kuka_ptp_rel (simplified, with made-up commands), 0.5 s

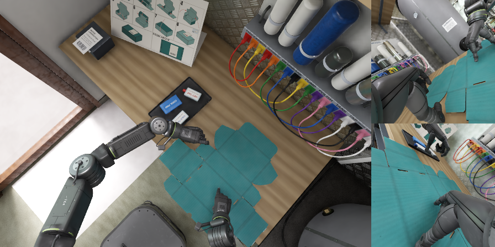R joints 50 32 -73 102 33 -59 38, 519 -37 12, 4 0 -100, 84 53 3, 60, tips 13 -11 103, 13 85 105, 5 37 62, -9 34 56, -18 32 51. L joints 47 36 -47 62 121 -47 -75, 637 171 61, 24 -48 -84, -46 71 -53, 28, tips 13 -11 90, 13 -68 91, 5 -37 63, -8 -34 55, -18 -33 50. Torso joints 706. Base. Camera 492 118 1059, 16 15 -98, 70 -72 0

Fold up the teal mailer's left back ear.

R: PTP_REL {A1 -2.36, A2 0.94, A3 -0.09, A4 2.51, A5 -8.21, A6 1.64, A7 2.82}
R: GRIP(62.2)
R: SET_index({index_x -0.2, index_y 2.6, index_z -0.6})
L: PTP_REL {A1 1.02, A2 -8.79, A3 2.71, A4 -13.82, A5 1.28, A6 -5.42, A7 -11.80}
L: GRIP(28.5)
